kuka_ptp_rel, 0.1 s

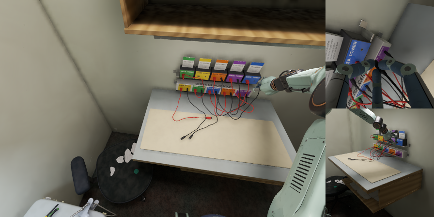R joints 23 42 77 -133 -19 -57, 715 -252 1031, 68 -6 -73, -73 7 -68, 10, tips 0 -19 147, 11 0 143, -10 -2 142. Torso joints 306. Base. Head 8 50. Camera 46 221 1555, 64 9 -77, 14 -99 0

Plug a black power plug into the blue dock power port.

PTP_REL {A1 -0.31, A2 1.47, A3 -2.66, A4 -2.20, A5 -0.72, A6 2.19}
GRIP(9.3)
